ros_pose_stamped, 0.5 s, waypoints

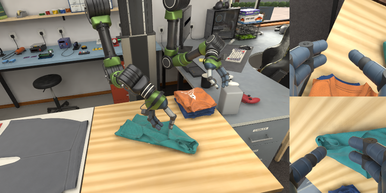R 650 2 163, 20 24 -95, -59 -75 -31, 30, tips 0 -24 145, 12 23 146, -12 23 147. L 481 328 206, 70 13 -70, 27 -96 10, 30, tips 0 24 146, 12 -23 146, -12 -23 147. Base. Camera 1134 -121 632, -83 9 -55, 15 99 -7
right_pose: {position: {x: 0.6504, y: 0.0022, z: 0.1628}, orientation: {x: -0.933, y: 0.322, z: -0.054, w: 0.148}}
right_gripper: {position: 0.0305}
right_thumb: {thumb_x: 0.0000, thumb_y: -0.0244, thumb_z: 0.1454}
right_index: {index_x: 0.0115, index_y: 0.0233, index_z: 0.1462}
right_middle: {middle_x: -0.0115, middle_y: 0.0229, middle_z: 0.1465}
left_pose: {position: {x: 0.4809, y: 0.3281, z: 0.2061}, orientation: {x: -0.910, y: -0.147, z: -0.387, w: 0.009}}
left_gripper: {position: 0.0299}
left_thumb: {thumb_x: 0.0000, thumb_y: 0.0242, thumb_z: 0.1456}
left_index: {index_x: 0.0115, index_y: -0.0226, index_z: 0.1462}
left_middle: {middle_x: -0.0115, middle_y: -0.0230, middle_z: 0.1465}
base: {forward: 0.0000, left: 0.0000, turn_left: 0.000}

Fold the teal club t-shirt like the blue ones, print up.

right_pose: {position: {x: 0.5917, y: -0.1819, z: 0.1637}, orientation: {x: -0.933, y: 0.339, z: -0.042, w: 0.114}}
right_thumb: {thumb_x: 0.0000, thumb_y: -0.0242, thumb_z: 0.1453}
right_index: {index_x: 0.0115, index_y: 0.0242, index_z: 0.1461}
right_middle: {middle_x: -0.0115, middle_y: 0.0228, middle_z: 0.1466}
left_pose: {position: {x: 0.4809, y: 0.3275, z: 0.2062}, orientation: {x: -0.910, y: -0.147, z: -0.387, w: 0.009}}
left_gripper: {position: 0.0302}
left_thumb: {thumb_x: 0.0000, thumb_y: 0.0245, thumb_z: 0.1457}
left_index: {index_x: 0.0115, index_y: -0.0229, index_z: 0.1463}
left_middle: {middle_x: -0.0115, middle_y: -0.0229, middle_z: 0.1460}
base: {forward: 0.0000, left: -0.0001, turn_left: 0.000}
